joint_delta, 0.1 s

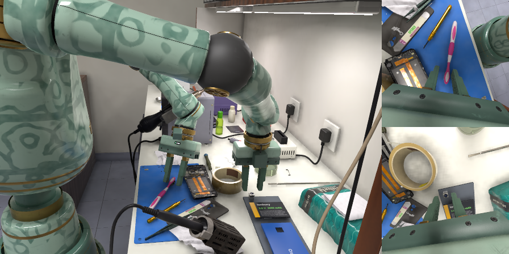R joints 84 22 -113 67 -110 71 -46, 539 -168 809, 1 0 -100, 96 -27 1, 30. L joints 69 11 -103 79 110 -68 -51, 359 -38 783, -31 -30 -90, -72 69 2, 30. Torso joints 357. Base. Camera 150 -737 1234, 32 87 -37, 94 -34 2

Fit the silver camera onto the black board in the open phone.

R486494501481500489496500 L524513504537510487528500 B500500500
